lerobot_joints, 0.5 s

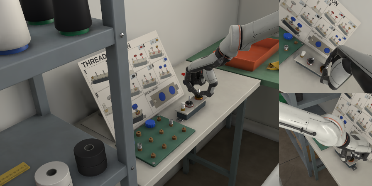R joints 18 -7 128 20 30 -49, 544 -86 48, 0 0 -100, 100 4 0, 1, tips 24 49 155, 26 80 158, 9 63 91, -14 60 82, -31 58 74. Torso joints 304. Base. Camera -41 831 656, 62 -62 -48, -72 -69 -5
{"j1.pos": 17.7, "j2.pos": -6.7, "j3.pos": 128.3, "j4.pos": 20.5, "j5.pos": 29.6, "j6.pos": -49.2, "grip.pos": 1, "thumb_x.pos": 24.1, "thumb_y.pos": 49.3, "thumb_z.pos": 154.6, "index_x.pos": 25.9, "index_y.pos": 80.2, "index_z.pos": 157.7, "middle_x.pos": 9.0, "middle_y.pos": 63.2, "middle_z.pos": 91.4, "ring_x.pos": -14.2, "ring_y.pos": 60.1, "ring_z.pos": 81.6, "little_x.pos": -30.9, "little_y.pos": 58.5, "little_z.pos": 73.7, "t1.pos": 303.8, "forward.pos": 0.0, "left.pos": 0.0, "turn_left.pos": 0.0}

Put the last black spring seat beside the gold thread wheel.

{"j1.pos": 17.6, "j2.pos": -6.9, "j3.pos": 128.2, "j4.pos": 20.0, "j5.pos": 29.8, "j6.pos": -48.7, "grip.pos": 3, "thumb_x.pos": 24.0, "thumb_y.pos": 46.8, "thumb_z.pos": 154.4, "index_x.pos": 25.9, "index_y.pos": 83.2, "index_z.pos": 157.4, "middle_x.pos": 9.0, "middle_y.pos": 62.7, "middle_z.pos": 91.8, "ring_x.pos": -14.1, "ring_y.pos": 59.6, "ring_z.pos": 82.0, "little_x.pos": -31.2, "little_y.pos": 58.1, "little_z.pos": 74.2, "t1.pos": 303.8, "forward.pos": 0.2, "left.pos": -0.1, "turn_left.pos": 0.0}
